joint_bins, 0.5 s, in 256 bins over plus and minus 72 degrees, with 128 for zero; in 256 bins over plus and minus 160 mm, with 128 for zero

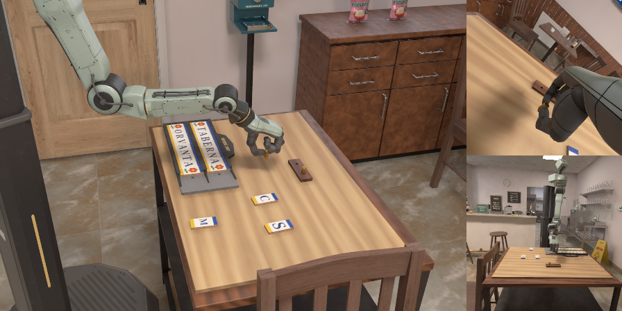R joints 44 13 82 12 -55 -19, 556 -376 77, 7 -4 -100, 88 -47 8, 1, tips 22 42 129, 25 68 131, 8 54 76, -14 52 67. Torso joints 776. Base. Camera -478 -1356 944, 57 63 -52, 75 -67 1

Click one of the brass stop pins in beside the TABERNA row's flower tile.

139 98 161 135 122 117 0 129 130 126 128 127 127 128 128 128 128 128 128 128 128 128 128
